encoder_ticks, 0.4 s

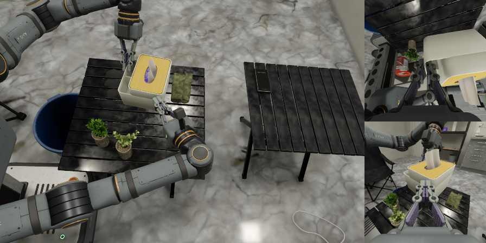R joints 68 -22 26 74 -101 93, 528 206 799, -50 85 -15, 86 51 0, 0. L joints 22 73 98 111 -109 95, 419 363 775, -5 -54 -84, 96 -26 11, 4. Torso joints 391. Camera 540 -233 1470, 8 49 -87, 100 -1 8
2822,1795,2339,2887,896,3111,0,2301,2876,3168,3309,813,3129,4,391

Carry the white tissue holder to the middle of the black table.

2816,1792,2345,2885,899,3112,0,2300,2872,3171,3305,811,3122,0,387
